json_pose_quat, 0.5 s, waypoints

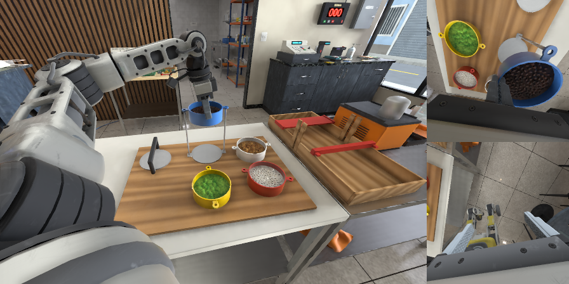R 314 -255 386, 0 0 -100, 0 -100 0, 110. L 452 429 233, 15 -10 -98, 58 82 1, 3. Base. Head 44 35. Camera 103 62 473, 59 57 -57, 70 -71 0
{"right": {"position": [0.314, -0.255, 0.386], "rotation": [0.000, 1.000, 0.000, 0.000], "gripper": 0.110}, "left": {"position": [0.452, 0.429, 0.233], "rotation": [0.087, 0.301, 0.949, -0.025], "gripper": 0.003}, "base": [0.000, 0.000, 0.000], "head": [0.775, 0.610]}

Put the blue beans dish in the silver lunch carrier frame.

{"right": {"position": [0.313, -0.255, 0.386]}, "left": {"position": [0.451, 0.429, 0.134], "rotation": [0.089, 0.302, 0.949, -0.020], "gripper": 0.000}, "head": [0.773, 0.610]}
